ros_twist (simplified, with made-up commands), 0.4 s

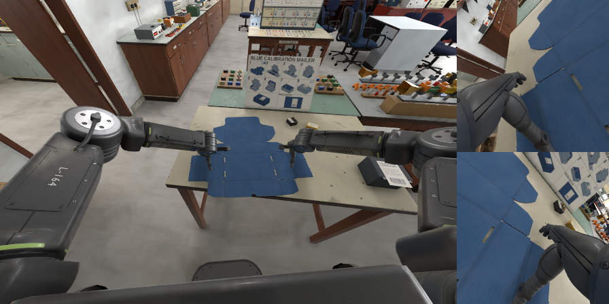R 557 -330 21, -14 -5 -99, 95 -28 -12, 81, tips 13 -31 89, 18 110 90, 3 111 91, -11 111 88, -26 105 70. L 565 63 22, -14 6 -99, -96 -24 12, 81, tips 12 31 89, 18 -110 90, 3 -111 91, -11 -111 87, -26 -106 69. Base. Head -4 50. Camera 132 -7 592, 64 -4 -77, -7 -100 0

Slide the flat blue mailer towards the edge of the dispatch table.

right_twist: {linear: {x: 0.000, y: 0.001, z: -0.013}, angular: {x: 0.00, y: 0.00, z: 0.00}}
right_gripper: {position: 0.081}
right_thumb: {thumb_x: 0.000, thumb_y: 0.000, thumb_z: 0.000}
right_index: {index_x: 0.000, index_y: 0.000, index_z: 0.000}
right_middle: {middle_x: 0.000, middle_y: 0.000, middle_z: 0.000}
right_ring: {ring_x: 0.000, ring_y: 0.000, ring_z: 0.000}
right_little: {little_x: 0.000, little_y: 0.000, little_z: 0.000}
left_twist: {linear: {x: 0.000, y: 0.001, z: -0.012}, angular: {x: 0.00, y: 0.00, z: -0.01}}
left_gripper: {position: 0.081}
left_thumb: {thumb_x: 0.000, thumb_y: 0.000, thumb_z: 0.000}
left_index: {index_x: 0.000, index_y: 0.000, index_z: 0.000}
left_middle: {middle_x: 0.000, middle_y: 0.000, middle_z: 0.000}
left_ring: {ring_x: 0.000, ring_y: 0.000, ring_z: 0.000}
left_little: {little_x: 0.000, little_y: 0.000, little_z: 0.000}
cmd_vel: {linear: {x: 0.000, y: 0.000}, angular: {z: 0.000}}
head: {pan: 0.00, tilt: 0.00}
